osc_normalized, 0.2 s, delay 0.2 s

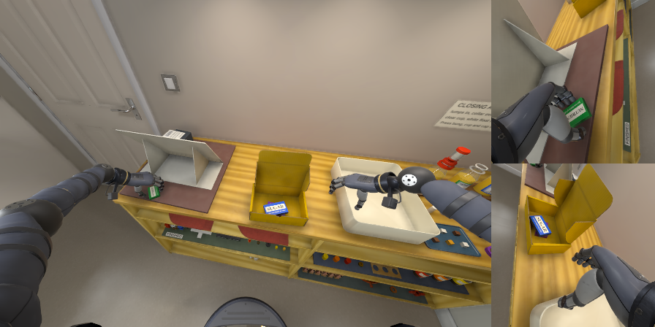R 481 -372 994, 0 0 -100, 73 68 0, 83, tips 14 -2 125, 21 95 125, 4 96 125, -12 96 122, -27 97 106. L 596 446 870, 8 4 -100, -47 88 0, 59, tips 15 -10 124, 21 -83 125, 4 -84 125, -12 -85 122, -28 -84 109. Base. Head 0 46. Camera 131 0 1543, 70 0 -72, 0 -100 0

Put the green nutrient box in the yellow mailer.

[0.000, 0.000, 0.000, 0.000, 0.000, 0.000, -0.72, 0.000, 0.000, 0.000, 0.000, 0.000, 0.000, 0.000, 0.000, 0.000, 0.000, 0.000, 0.000, 0.000, 0.000, 0.000, 0.000, 0.000, 0.000, 0.000, 0.000, 0.000, 0.06, 0.000, -0.012, 0.000, 0.000, 0.018, 0.000, 0.000, 0.016, 0.000, 0.000, 0.016, 0.000, 0.000, 0.017, 0.000, 0.000, 0.000, 0.000, 0.000, 0.000]
